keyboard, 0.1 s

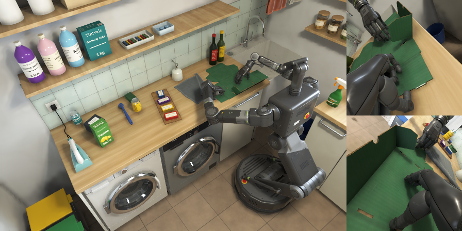R 497 1385 1715, -3 100 0, -83 -2 -56, 96, tips 15 -10 123, 21 106 124, 4 106 125, -13 107 122, -28 104 102. L 267 1402 1540, 7 100 5, -81 9 -57, 30, tips 15 -16 107, 16 -78 107, 6 -44 74, -10 -40 66, -21 -39 59. Base. Camera 1401, -5 72 70, 100 8 0

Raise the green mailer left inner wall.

L> d1 w1
